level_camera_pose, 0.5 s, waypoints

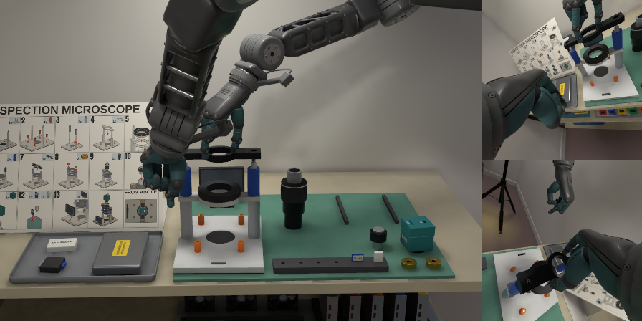R -46 477 1350, -10 99 3, -75 -6 -66, 41, tips 15 9 125, 15 85 126, 6 45 63, -10 42 56. L -131 501 1141, 0 100 0, 42 0 -91, 0, tips 21 -44 80, 17 -48 125, 6 -43 75, -10 -40 66. Base. Camera 701, 0 35 94, 100 1 0
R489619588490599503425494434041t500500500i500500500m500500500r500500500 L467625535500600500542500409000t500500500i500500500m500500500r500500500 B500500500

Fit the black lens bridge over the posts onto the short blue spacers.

R489623587490599503425494434026t500517498i501483499r500501500
